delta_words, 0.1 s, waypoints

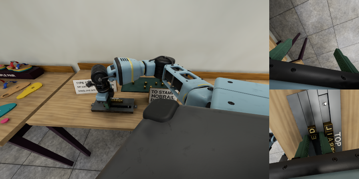R -157 421 344, -1 100 0, 6 0 100, 27. L -415 145 -123, 0 100 0, -61 0 -79, 110. Base. Head -52 41. Camera 458, 0 66 75, 100 0 0

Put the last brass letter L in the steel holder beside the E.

R right 46 up 22 away 31 cw 25 L right 1 tipaway 0 B500500500 E501500
